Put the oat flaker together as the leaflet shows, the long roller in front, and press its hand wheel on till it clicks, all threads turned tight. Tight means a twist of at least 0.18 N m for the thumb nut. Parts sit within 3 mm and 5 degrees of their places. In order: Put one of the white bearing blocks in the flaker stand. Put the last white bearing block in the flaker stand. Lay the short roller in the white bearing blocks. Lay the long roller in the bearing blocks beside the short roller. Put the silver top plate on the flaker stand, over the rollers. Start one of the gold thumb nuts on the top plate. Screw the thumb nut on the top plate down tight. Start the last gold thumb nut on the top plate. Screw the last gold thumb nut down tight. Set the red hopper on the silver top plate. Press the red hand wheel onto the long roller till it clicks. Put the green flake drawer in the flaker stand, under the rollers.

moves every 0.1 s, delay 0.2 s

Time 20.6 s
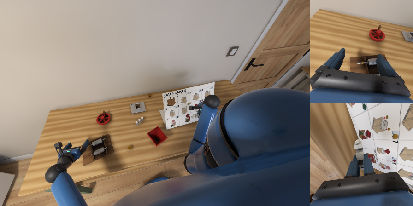C552 R579677361507596526485475596017e545655278 L381688315483557580598500521094e445657211

B491448469
B492449469
B492450470
B493453472
B493456474
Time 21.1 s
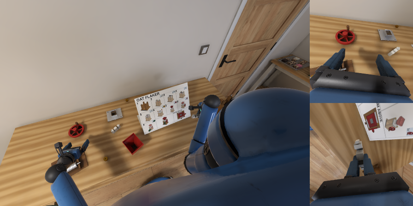C552 R579677361506596526485475596017e545655278 L381687315483557580598500521094e445657211

B494459476
B495463479
B495467481
B496473484
B497478487
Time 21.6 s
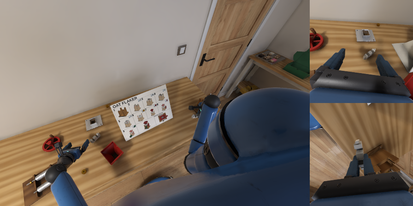C552 R579677361506596526485475596017e547655279 L380687315483557580598500521094e447657212

B498484490
B498489494
B499495497
hold
hold
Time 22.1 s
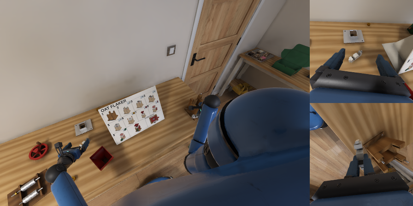C552 R579677361506596526485475596017e547655278 L380687315483557580598500521094e447657212

hold
hold
hold
R506494507503503500500
R511488515506507500500
